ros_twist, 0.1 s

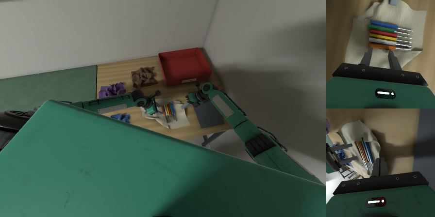R 546 19 27, -32 56 -77, 38 -66 -64, 2. L 479 163 28, 27 -46 -84, -86 -50 0, 46. Base. Head 18 62. Camera 116 21 780, 44 14 -88, 31 -95 0

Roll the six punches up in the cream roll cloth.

right_twist: {linear: {x: 0.000, y: 0.000, z: 0.000}, angular: {x: 0.00, y: 0.00, z: 0.00}}
right_gripper: {position: 0.001}
left_twist: {linear: {x: 0.004, y: -0.010, z: -0.022}, angular: {x: 0.00, y: 0.00, z: 0.00}}
left_gripper: {position: 0.046}
cmd_vel: {linear: {x: 0.000, y: 0.000}, angular: {z: 0.00}}
head: {pan: 0.00, tilt: 0.00}
